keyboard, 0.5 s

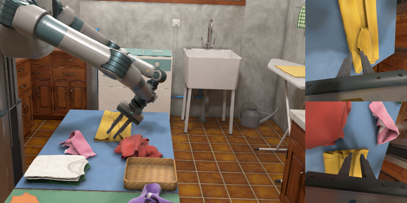R -174 660 1580, -62 79 0, -79 -62 0, 28. L -98 652 1899, -57 82 0, -82 -57 0, 28. Base. Camera 1476, 1 30 95, 100 -3 0

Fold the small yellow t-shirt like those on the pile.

R> d11 L> d11 r1
